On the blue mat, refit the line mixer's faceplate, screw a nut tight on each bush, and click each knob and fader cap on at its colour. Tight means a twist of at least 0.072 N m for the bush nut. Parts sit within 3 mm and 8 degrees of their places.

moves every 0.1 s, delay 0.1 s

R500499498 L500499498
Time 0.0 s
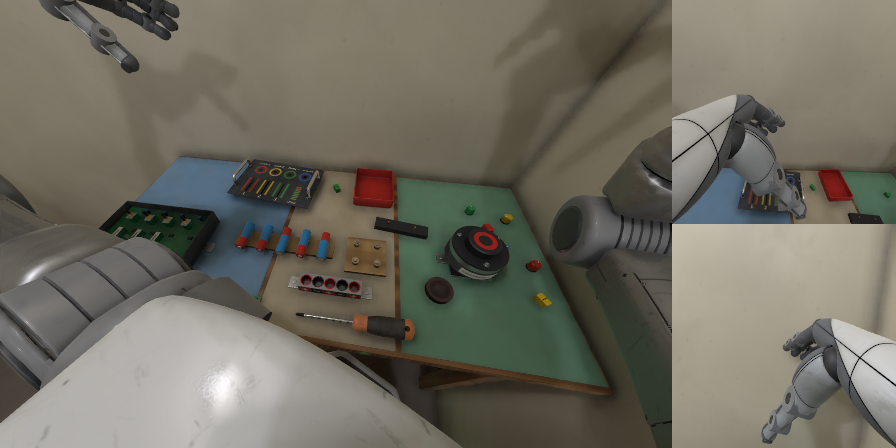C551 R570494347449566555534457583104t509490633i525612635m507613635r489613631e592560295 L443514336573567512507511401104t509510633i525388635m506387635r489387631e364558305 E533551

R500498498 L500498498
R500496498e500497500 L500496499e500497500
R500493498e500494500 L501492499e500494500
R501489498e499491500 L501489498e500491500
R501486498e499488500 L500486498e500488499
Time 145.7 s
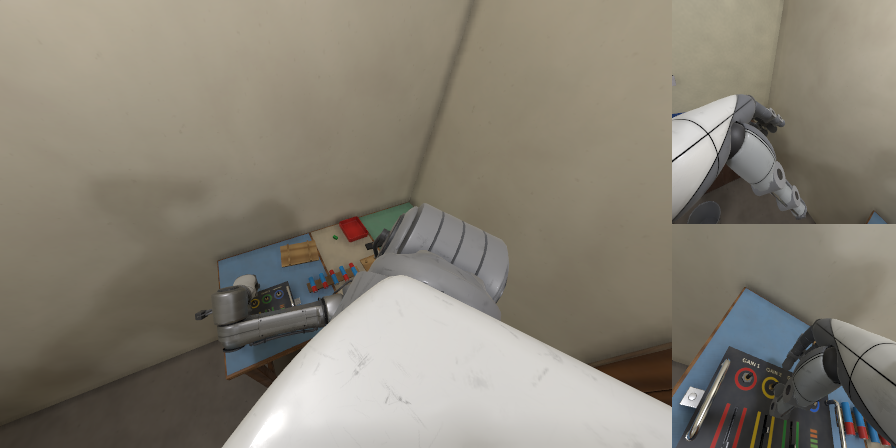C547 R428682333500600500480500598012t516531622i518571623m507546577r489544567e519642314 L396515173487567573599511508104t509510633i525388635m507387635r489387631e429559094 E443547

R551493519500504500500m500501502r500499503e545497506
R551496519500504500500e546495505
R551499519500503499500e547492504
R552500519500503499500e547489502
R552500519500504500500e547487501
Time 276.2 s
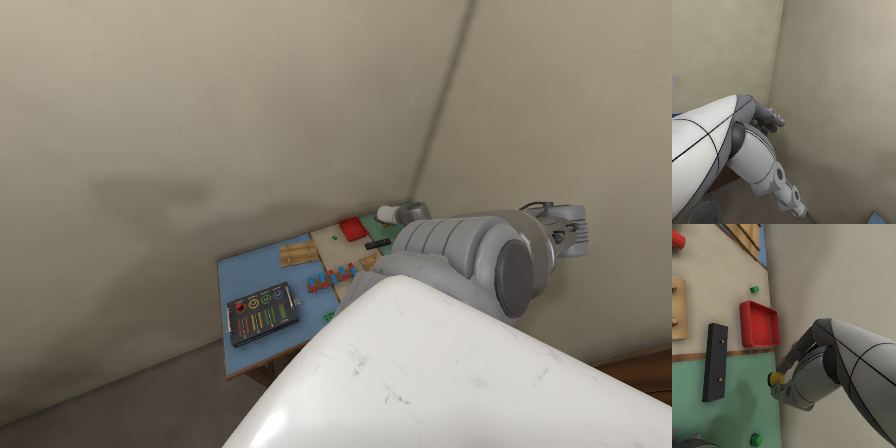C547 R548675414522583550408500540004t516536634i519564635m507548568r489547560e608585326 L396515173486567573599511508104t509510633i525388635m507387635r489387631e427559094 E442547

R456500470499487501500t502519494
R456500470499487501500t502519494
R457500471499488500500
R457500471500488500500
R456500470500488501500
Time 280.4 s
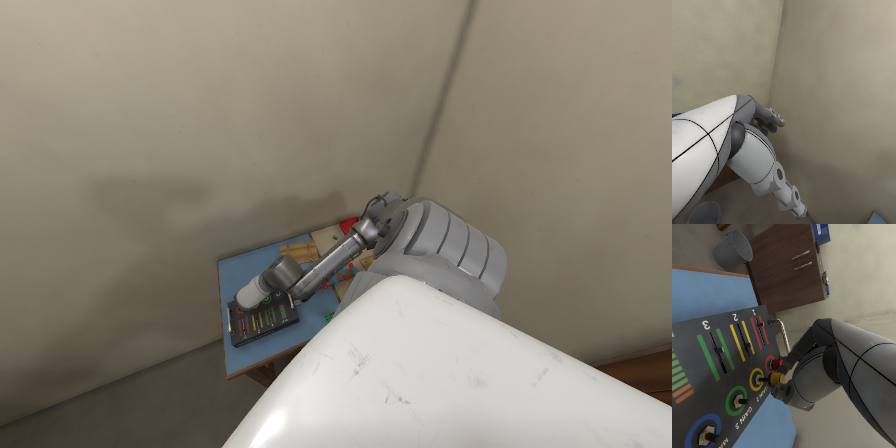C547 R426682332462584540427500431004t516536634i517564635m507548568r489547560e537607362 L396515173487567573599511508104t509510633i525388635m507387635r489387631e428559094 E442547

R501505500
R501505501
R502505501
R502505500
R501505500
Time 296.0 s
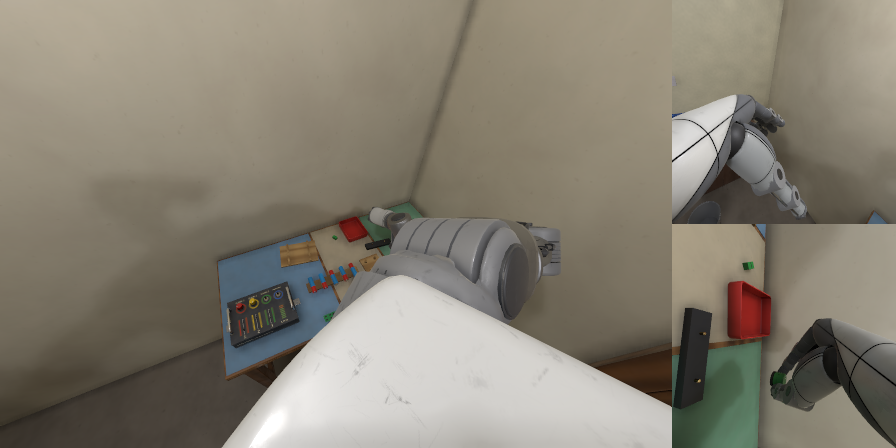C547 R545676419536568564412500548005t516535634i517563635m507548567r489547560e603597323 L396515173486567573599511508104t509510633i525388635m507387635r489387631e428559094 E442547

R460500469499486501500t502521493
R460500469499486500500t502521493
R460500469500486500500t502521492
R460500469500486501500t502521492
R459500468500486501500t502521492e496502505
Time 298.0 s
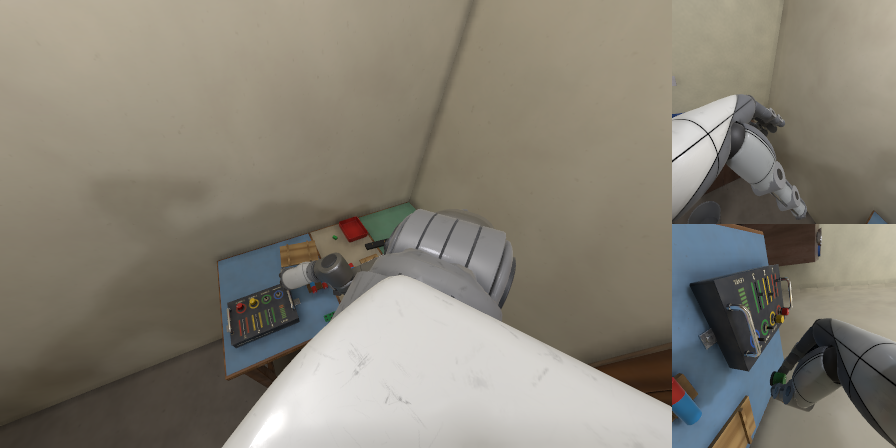C547 R455676351462568563414500448005t516535634i517563635m507548567r489547560e576608344 L396515173486567573599511508104t509510633i525388635m507387635r489387631e428559094 E442547

R463508472499487500500t502521492e464511513
R466512475499488500500t502521493e466512508
R475510481500491500500t502521493e473510505
R486506488499494500500t502521493e484505503
R495502495t501518494i503483494e493502501
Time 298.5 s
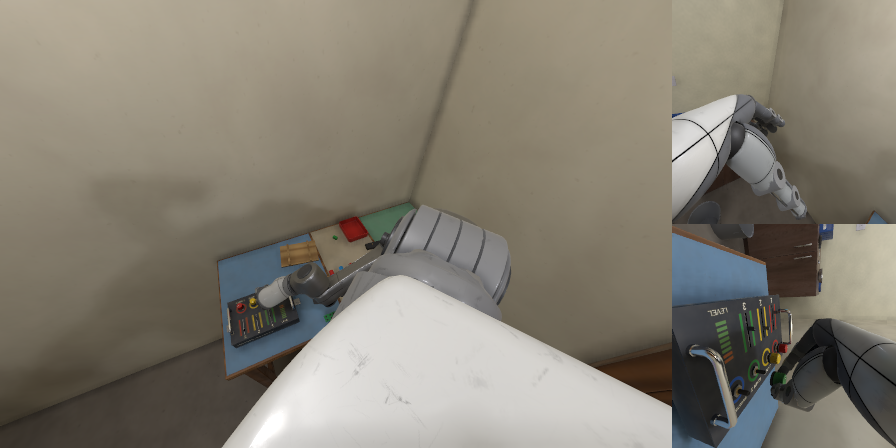C547 R438681337451568554427501432005t516535634i517563635m507548567r489547560e558614350 L396515173487567573599511508104t509510633i525388635m506387635r489387631e428559094 E442547

Rt501516495i503485495e498500500
R502500500t500510497i502491497
Rt500509497i501491497
Rt500510497
Rt500510497
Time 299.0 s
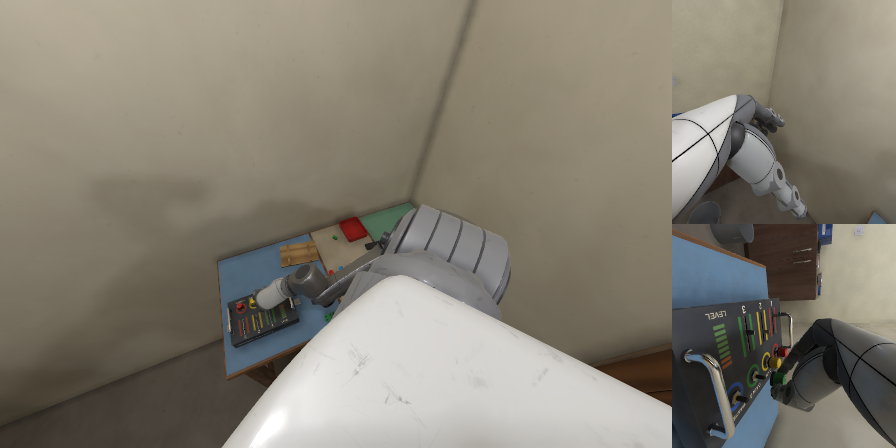C547 R436682336450569553428500431006t516534634i517564635m507548567r489547560e556615350 L396515173487567573599511508104t509510633i525388635m507387635r489387631e428559094 E442547

Rt500510497
Rt500510497
Rt500510497
Rt500510497
Rt500510497
Rt500510497
Rt500510497
Rt500510497
R502500501t500512497i502489497
R502501501501500501500t500514496i502487496
R502503501t500515496
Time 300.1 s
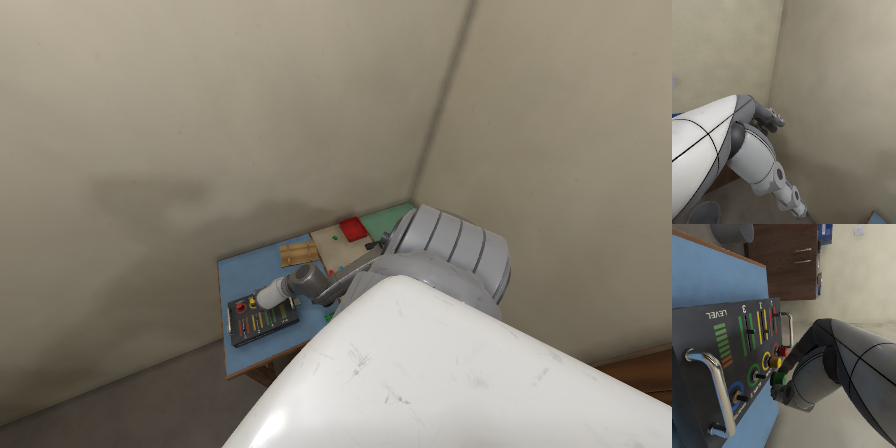C547 R437682337450568553428500431006t516534634i517564636m507548567r489547560e557615350 L396515173487567573599511508104t509510633i525388635m507387635r489387631e428559094 E442547

R502505500t500515496i502486495
R501505500t500514496
R500505500t500514496
R501505500t500515495
R501505500t500515495
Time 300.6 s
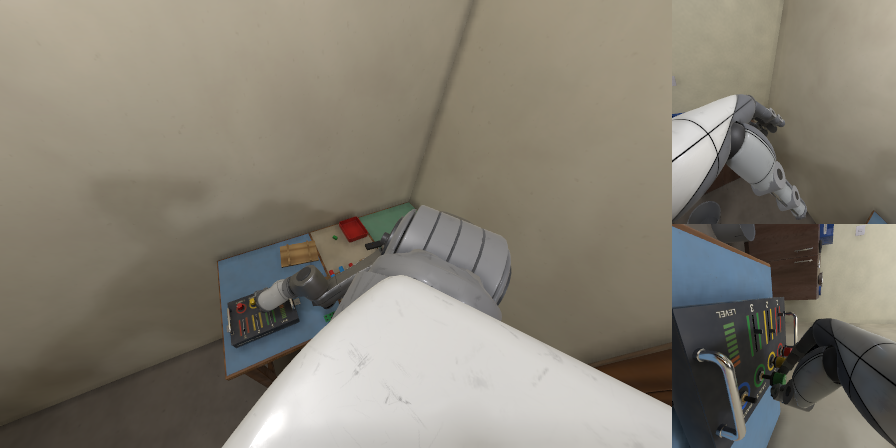C547 R437685337449568553428500431005t516534634i517563635m507548567r489547560e557618347 L396515173487567573599511508104t509510633i525388635m507387635r489387631e428559094 E442547

R501505500t500515495
R502506500t500515496
R502505500t500514496
R502505500t500516495i503483494
R502503500t500520493i503480492
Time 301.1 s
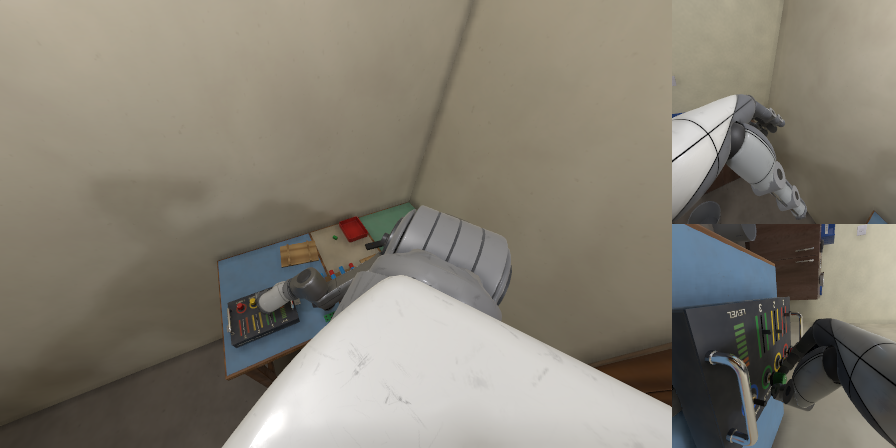C547 R437688337449568553428500431005t516535634i517564636m507548567r489547560e557620345 L396515173487567573599511508104t509510633i525388635m507387635r489387631e428559094 E442547

Rt501523491i504477490
Rt501526490i505474488
Rt502528489i506472487
Rt501526490i505474489
Rt500511497i502489497
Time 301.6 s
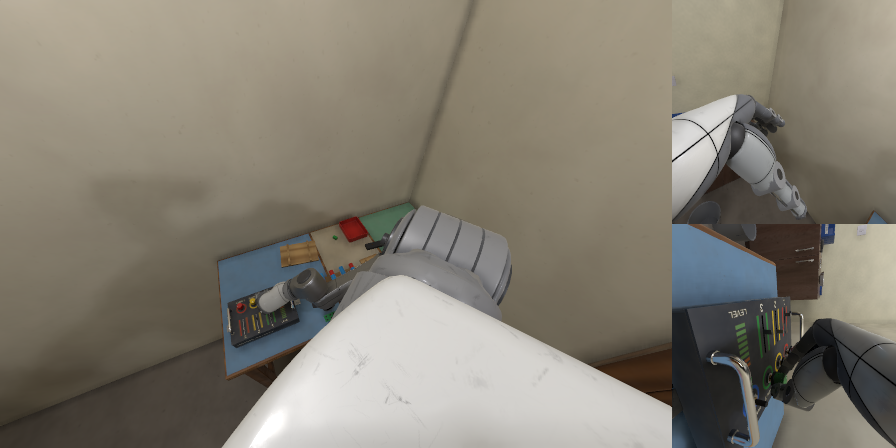C547 R436688337449568553428500431004t516535634i517563635m507548567r489547560e557620344 L396515173487567573599511508104t509510633i525388635m507387635r489387631e428559094 E442547

R502499501t500500499i500501500
Rt500499500
R502499500t500499500i500500499
R502496500t500499500i500500499
R502493500t500498500i500501500
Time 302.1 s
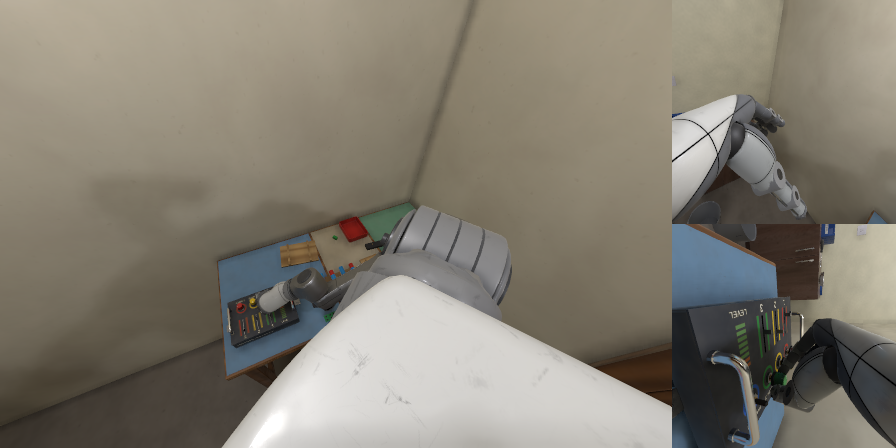C547 R437688336449568553428500431008t516533634i517566635m507548567r489547560e557620344 L396515173487567573599511508104t509510633i525388635m506387635r489387631e428559094 E442547

R501489500t499495500i499506500m500500502r500499502
R501487500t499495500i499507500m500500505r500497506
R501490500i500505500m500499508r500497507e498491511
Rt500499500i500501500m500499505r500498507e498495507
R500498500r500499505
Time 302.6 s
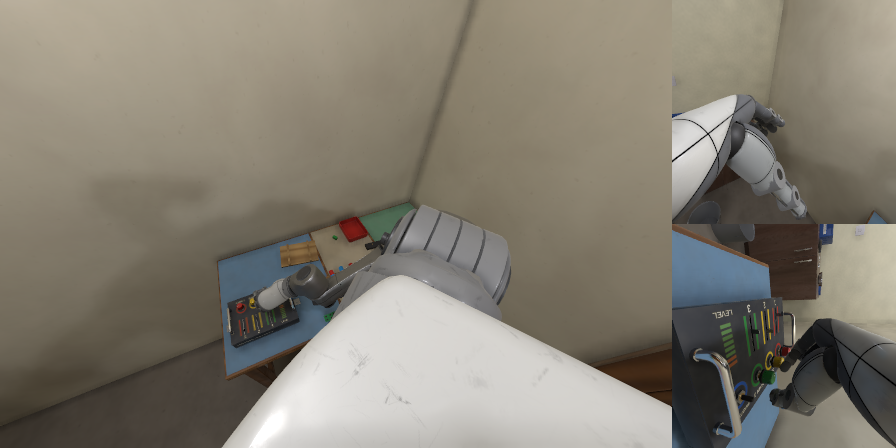C547 R437683337449568553428500431016t515528634i516574635m507547574r489544567e557616348 L396515173487567573599511508104t509510633i525388635m507387635r489387631e428559094 E442547

Rm500500502
Ri500499500m499500506r500500502
Rt501504500i500495500
hold
Ri500495500m500500501
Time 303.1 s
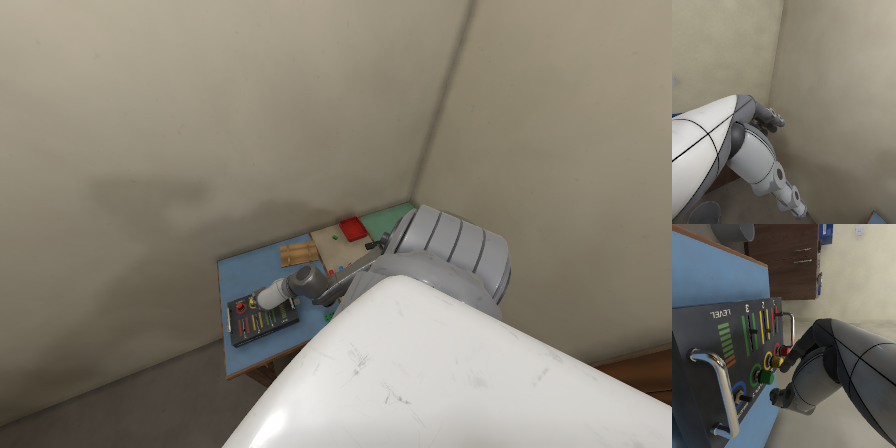C547 R437682336449568553428500431012t515530634i516571636m506547580r489543571e557616349 L396515173487567573599511508104t509510633i525388635m507387635r489387631e428559094 E442547

Rt500503500i500495500
Ri500495500
Rt501503501i501494500
Rt501503501i501494500
Rt501504500i501494500
